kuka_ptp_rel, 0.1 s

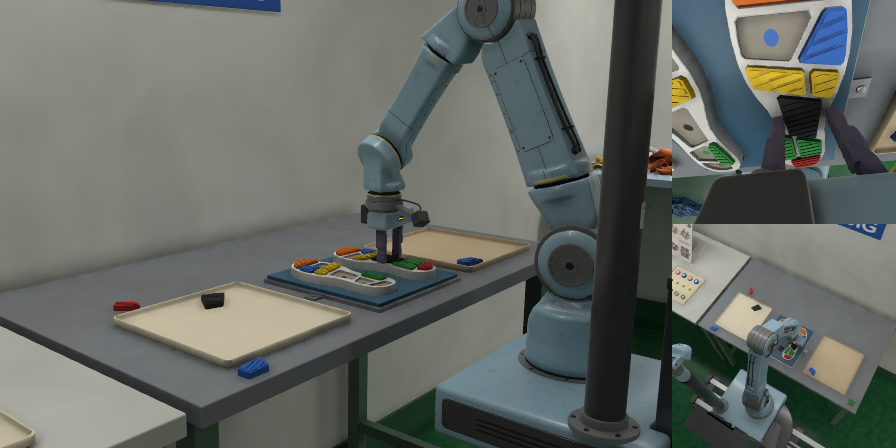R joints -9 17 -9 128 -7 41 -18, 434 7 44, 1 -1 -100, 7 -100 1, 43. Torso joints 389. Base. Camera -365 1087 382, 63 -75 -20, -76 -65 0

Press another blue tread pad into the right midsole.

PTP_REL {A1 0.88, A2 -0.93, A3 -0.46, A4 -0.15, A5 -1.09, A6 2.36, A7 -1.44}
